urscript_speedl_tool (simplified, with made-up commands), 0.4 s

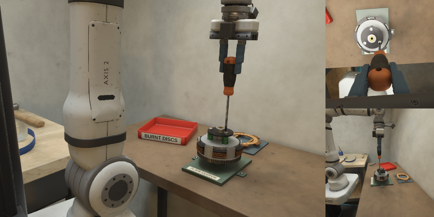R 178 87 725, -1 100 -1, 77 0 -64, 31. Camera 384, 0 26 96, 100 -2 0

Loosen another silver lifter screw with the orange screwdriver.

speedl(in_tool([0.003, -0.006, -0.001, 0.03, 0.02, 2.24]), a=5)
rq_move(255)
